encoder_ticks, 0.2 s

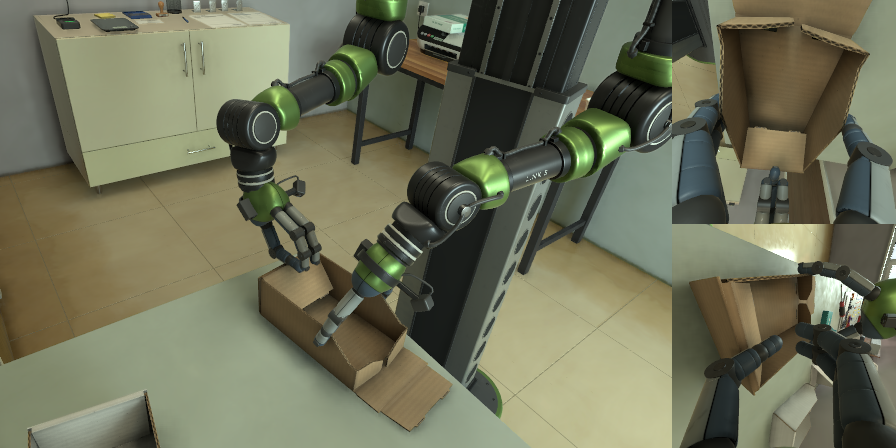R joints -2 -8 92 11 -83 -87, 405 -80 102, 3 78 -63, 2 62 78, 14, tips 0 -10 142, 12 20 147, -12 20 146. L joints -24 -13 94 -5 -38 -146, 408 33 73, 0 -32 -95, 100 1 -1, 124, tips 0 71 146, 12 -69 148, -12 -70 147. Torso joints 826. Base. Camera 861 321 592, -67 -49 -56, -64 76 9
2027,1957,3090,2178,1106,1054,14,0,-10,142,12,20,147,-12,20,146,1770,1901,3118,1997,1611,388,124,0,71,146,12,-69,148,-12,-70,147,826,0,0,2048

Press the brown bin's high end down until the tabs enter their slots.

2034,1963,3059,2197,1127,1033,46,0,-43,148,12,21,146,-12,20,146,1770,1902,3120,1998,1606,388,108,0,64,148,12,-66,149,-12,-64,149,825,0,0,2048
